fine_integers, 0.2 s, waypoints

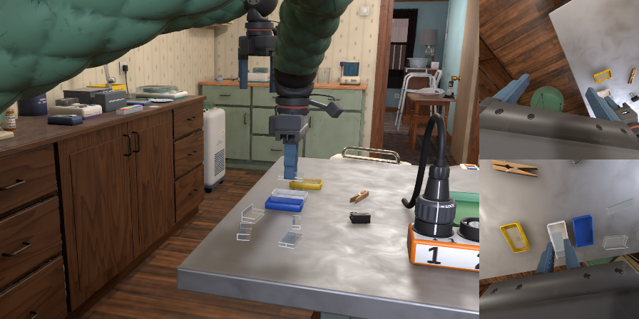R 745 -243 57, 0 0 -100, -79 -62 0, 19. L 852 0 210, 0 0 -100, 0 -100 0, 110. Camera 115 -923 300, 58 78 -23, 81 -59 1
74469,-24329,5720,28227,-13770,-56,1931,85196,24,21021,-31394,-2,33,11000

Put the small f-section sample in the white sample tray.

74466,-24335,4220,28227,-13762,-58,1144,85206,47,21009,-31407,-12,22,11000
